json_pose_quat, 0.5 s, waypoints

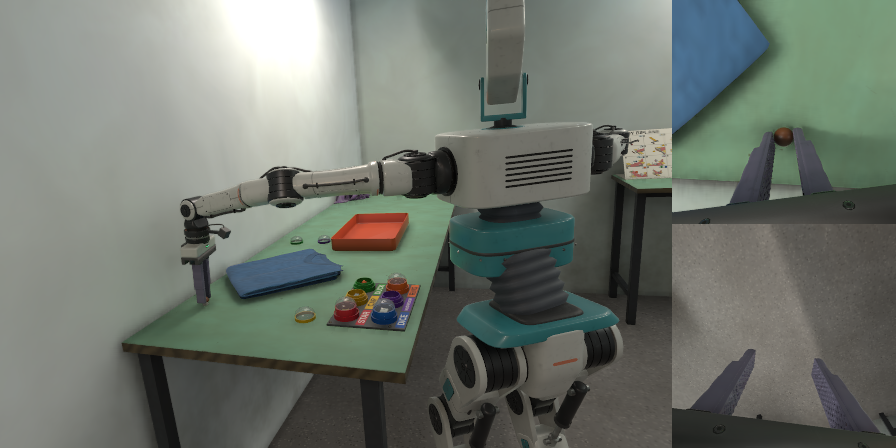R 498 -348 93, 9 -17 -98, 89 46 0, 73. L 323 790 26, 2 7 -100, -95 32 0, 25. Base. Camera -890 634 485, 95 -20 -24, -22 -97 -9
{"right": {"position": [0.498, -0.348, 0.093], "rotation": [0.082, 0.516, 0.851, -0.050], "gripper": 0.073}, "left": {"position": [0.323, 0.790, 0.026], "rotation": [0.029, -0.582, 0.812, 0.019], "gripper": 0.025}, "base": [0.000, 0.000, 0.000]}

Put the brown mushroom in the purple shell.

{"right": {"position": [0.524, -0.450, 0.093], "rotation": [0.115, 0.489, 0.862, -0.063]}, "left": {"position": [0.331, 0.731, 0.084], "rotation": [0.030, -0.536, 0.843, 0.017], "gripper": 0.019}}
